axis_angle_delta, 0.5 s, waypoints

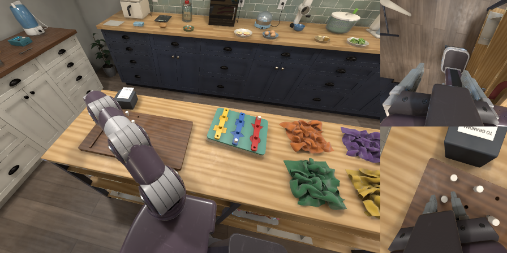R 557 -593 70, 22 -35 -91, -83 -56 1, 36. L 317 231 186, 0 0 -100, 0 -100 0, 94. Base. Head -78 51. Camera -42 -76 752, 13 -61 -78, -98 -21 0

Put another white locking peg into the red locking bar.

right position: 0.0 0.0 -1.6; rotation: -0.54 -0.84 0.06 0.1
left position: 0.0 0.0 0.0; rotation: 0.03 -1.00 0.02 0.1
base: 0.0 0.0 0.0
